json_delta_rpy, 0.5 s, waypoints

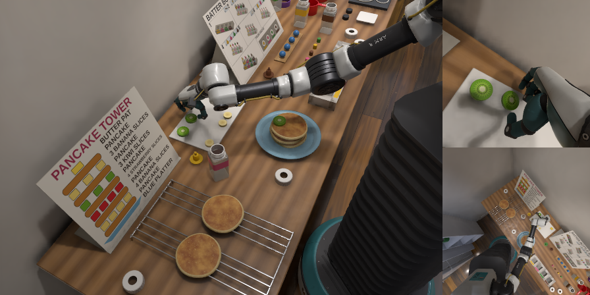R 532 -561 892, -1 1 -100, 56 -83 -1, 33, tips 16 14 108, 16 79 109, 6 44 74, -10 40 66, -21 39 59. Base. Camera 749 278 1760, -22 -59 -77, -91 40 -4

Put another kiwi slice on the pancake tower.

{"arm": {"position": {"x": 5.8, "y": -2.8, "z": -9.3}, "rotation": {"roll": -0.5, "pitch": -0.4, "yaw": 0.2}, "thumb": {"thumb_x": -0.2, "thumb_y": 0.6, "thumb_z": 0.2}, "index": {"index_x": 0.0, "index_y": 0.1, "index_z": 0.0}, "middle": {"middle_x": 0.0, "middle_y": 0.0, "middle_z": 0.1}, "ring": {"ring_x": -0.1, "ring_y": 0.1, "ring_z": -0.7}, "little": {"little_x": 0.2, "little_y": 0.0, "little_z": -0.6}}}
